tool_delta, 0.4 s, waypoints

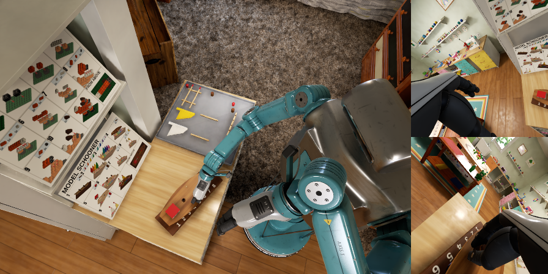R -34 1168 308, -17 99 0, -46 -8 -89, 8, tips 15 35 124, 21 54 123, 5 61 126. L 89 603 111, 0 100 0, 94 0 33, 96, tips 15 12 123, 21 -106 124, 4 -106 125. Base. Camera 1273, 0 88 47, 100 0 0

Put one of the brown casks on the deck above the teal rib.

R502499512500500500492t499508498i500500500m500494497 L500500500500500500500 B500500500
